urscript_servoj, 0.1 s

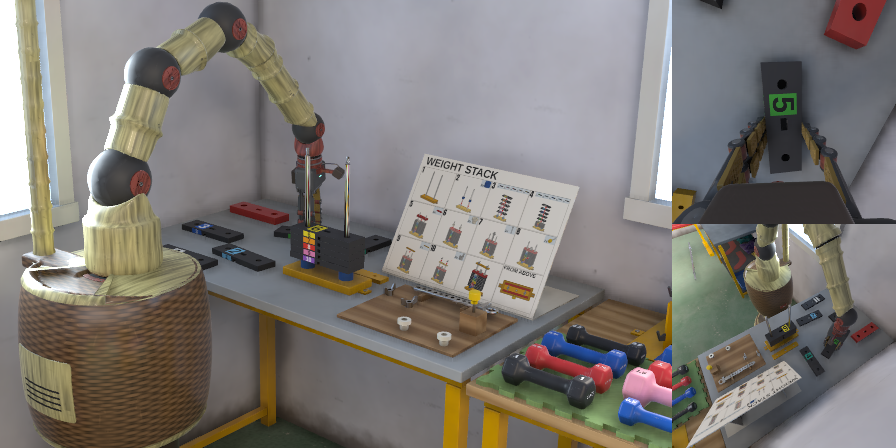R joints -2 27 32 78 2 37 -107, 688 28 746, 9 2 -100, 95 30 10, 56. Torso joints 91. Base. Camera -1257 -1561 1562, 75 58 -30, 62 -79 1
servoj([-0.0333, 0.4781, 0.5517, 1.3644, 0.0347, 0.6470, -1.8747])
rq_move(147)
set_torso([0.091])
set_base([0.000, 0.000, 0.0000])

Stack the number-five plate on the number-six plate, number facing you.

servoj([-0.0328, 0.4465, 0.5399, 1.3773, 0.0324, 0.6770, -1.8727])
rq_move(165)
